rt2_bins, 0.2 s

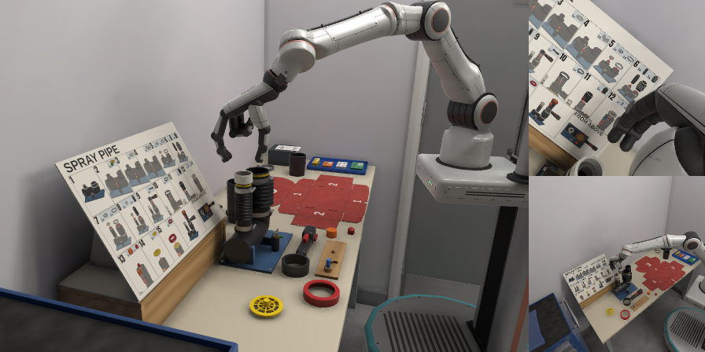R 741 363 295, -1 2 -100, 99 -11 -2, 66, tips 21 23 177, 34 110 178, 9 110 178, -14 57 94, -30 56 84. Base. Camera 563 1388 586, 11 -94 -32, -99 -12 1

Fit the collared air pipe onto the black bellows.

0 137 93 129 128 128 123 121 128 128 128 128 128 128 128 128 128 128 128 128 128 128 128 128 128 128
